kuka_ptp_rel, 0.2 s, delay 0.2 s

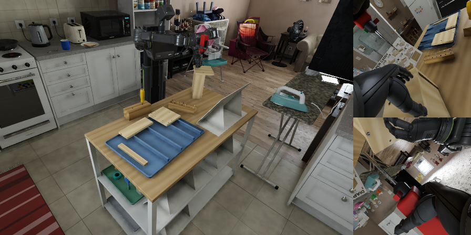R joints 119 28 -109 84 13 13 10, 645 44 1257, 89 45 -4, -45 89 -7, 34, tips 16 -5 105, 19 43 100, 4 40 101, -12 41 99, -23 46 89. L joints 116 42 -101 120 75 -69 68, 489 80 1065, 1 0 -100, -96 27 -1, 70, tips 13 2 104, 18 -80 105, 4 -81 105, -11 -81 102, -24 -82 89. Torso joints 691. Base. Camera 1744 -946 1646, -67 47 -57, 53 84 7

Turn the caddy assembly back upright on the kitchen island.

R: PTP_REL {A1 0.60, A2 -1.65, A3 0.29, A4 -0.14, A5 -0.02, A6 -0.74, A7 0.45}
R: GRIP(19.5)
L: PTP_REL {A1 -0.03, A2 -0.02, A3 -0.01, A4 -0.07, A5 0.00, A6 0.02, A7 -0.04}
L: GRIP(69.7)
